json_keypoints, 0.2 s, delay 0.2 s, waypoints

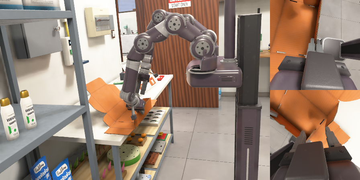R 486 -124 896, 20 33 -92, 73 -68 -8, 66. L 418 74 837, -3 -72 -69, -100 3 2, 7. Base. Camera -29 1336 1339, 34 -90 -27, -94 -33 -9
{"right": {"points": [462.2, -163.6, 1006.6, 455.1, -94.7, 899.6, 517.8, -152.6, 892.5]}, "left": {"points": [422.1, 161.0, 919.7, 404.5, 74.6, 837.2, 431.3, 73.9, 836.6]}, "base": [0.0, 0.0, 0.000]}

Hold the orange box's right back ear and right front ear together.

{"right": {"points": [499.5, -169.4, 1013.1, 524.7, -99.7, 909.5, 550.3, -180.5, 896.7]}, "left": {"points": [421.4, 161.8, 918.4, 407.5, 74.4, 836.7, 427.5, 73.9, 836.3]}, "base": [-0.1, 0.1, 0.000]}
